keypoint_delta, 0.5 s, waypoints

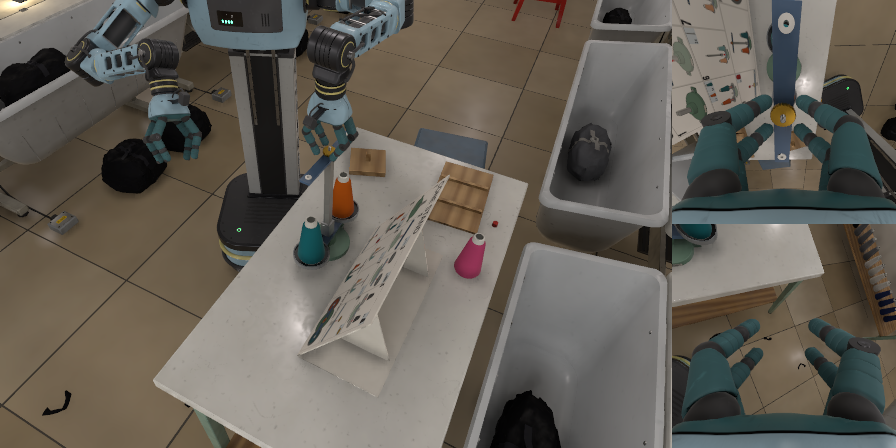R -342 691 821, 16 76 -63, -70 -36 -62, 50, tips 18 -33 131, 19 33 131, -19 33 131, -19 -33 131. L 5 623 776, 0 100 0, -88 0 48, 24, tips 18 20 131, 19 -20 131, -19 -20 131, -19 20 131. Base. Camera 942, 2 74 67, 100 -3 0

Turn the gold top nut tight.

R500500500503502503497498497t500500500i500500500m500501500r500499500 L501501500506499455492499545i500500500m500500500r500500500 B500500500
